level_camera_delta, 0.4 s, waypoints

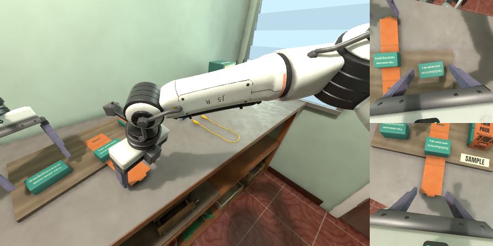R -137 344 251, -28 94 20, 58 0 81, 94. L -415 323 242, 22 97 -13, -52 0 -86, 116. Base. Camera 390, 0 56 83, 100 0 0

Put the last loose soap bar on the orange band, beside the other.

R500500500500500499500 L500537500500500500500 B500500500
